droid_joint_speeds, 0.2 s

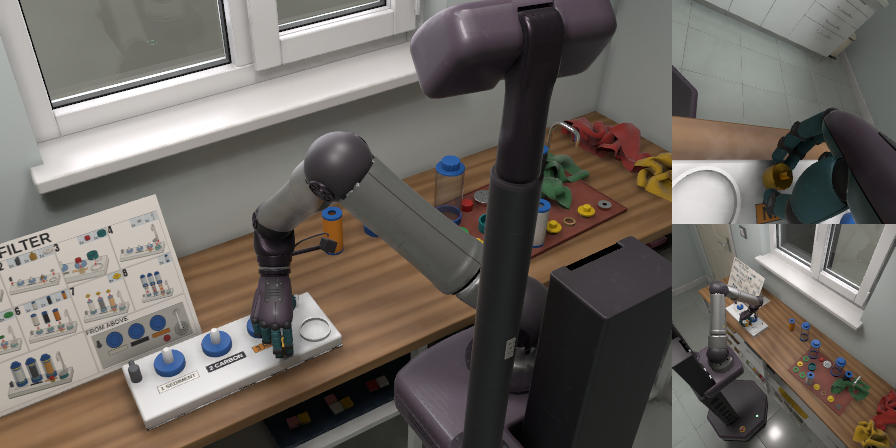R joints -45 50 -28 93 51 77 -156, 394 248 855, 0 -1 -100, -86 52 -1, 27, tips 15 25 124, 24 67 125, 6 66 125, -10 40 66, -21 39 60. Torso joints 672. Base. Camera -507 595 1868, 70 -37 -61, -49 -87 -4

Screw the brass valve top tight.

[0.07, -0.08, 0.00, 0.18, 0.29, -0.17, 0.23, 0.80, 0.000, 0.012, 0.000, 0.000, -0.011, 0.000, 0.000, -0.012, -0.001, 0.000, 0.000, 0.000, 0.000, 0.000, 0.000, 0.000, 0.000, 0.000, 0.00]
